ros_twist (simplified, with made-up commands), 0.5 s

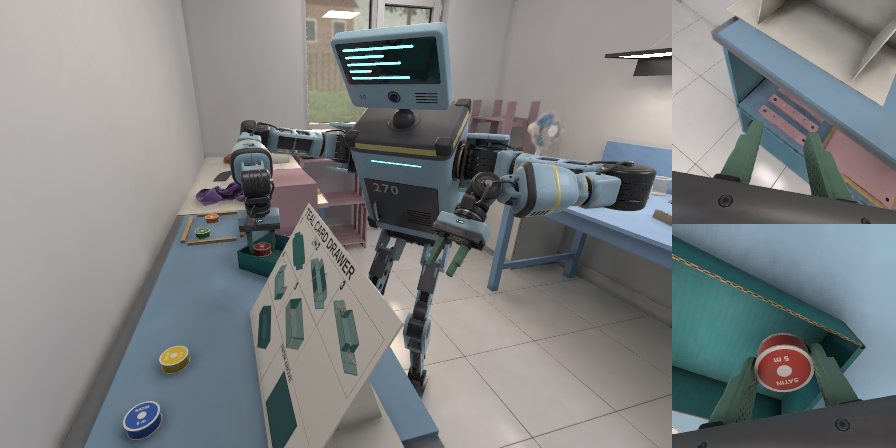R 530 -257 74, -11 -10 -99, 69 -72 0, 49. L 486 248 145, 68 -20 -70, -28 -96 0, 40. Base. Camera 1154 383 509, -79 -48 -38, -53 85 1

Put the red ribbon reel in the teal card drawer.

right_twist: {linear: {x: -0.001, y: -0.001, z: -0.080}, angular: {x: 0.00, y: 0.00, z: 0.00}}
right_gripper: {position: 0.059}
left_twist: {linear: {x: 0.000, y: 0.000, z: 0.000}, angular: {x: 0.00, y: 0.00, z: 0.00}}
left_gripper: {position: 0.040}
cmd_vel: {linear: {x: 0.000, y: 0.000}, angular: {z: 0.000}}
